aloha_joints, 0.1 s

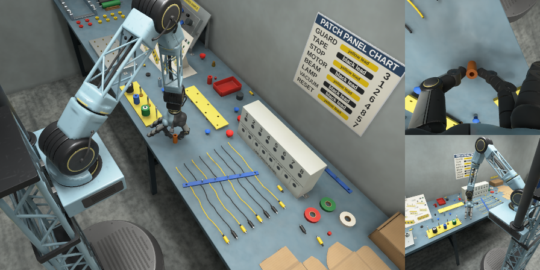R joints -12 46 8 125 -30 11 -90, 543 162 50, 0 0 -100, -73 68 0, 22, tips 0 -25 176, 30 123 158, 0 20 178, -30 124 157. Torso joints 673. Base. Camera 20 -698 1228, 41 51 -76, 82 -57 6
[-0.203, 0.797, 0.137, 2.176, -0.523, 0.194, -1.579, 0.15, 0.000, -0.025, 0.176, 0.030, 0.123, 0.158, 0.000, 0.020, 0.178, -0.030, 0.124, 0.157, 0.673, 0.000, 0.000, 0.000]

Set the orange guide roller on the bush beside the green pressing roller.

[-0.200, 0.792, 0.140, 2.178, -0.523, 0.198, -1.580, 0.05, 0.000, -0.023, 0.175, 0.030, 0.123, 0.158, 0.000, 0.015, 0.176, -0.030, 0.123, 0.159, 0.673, 0.000, 0.000, 0.000]
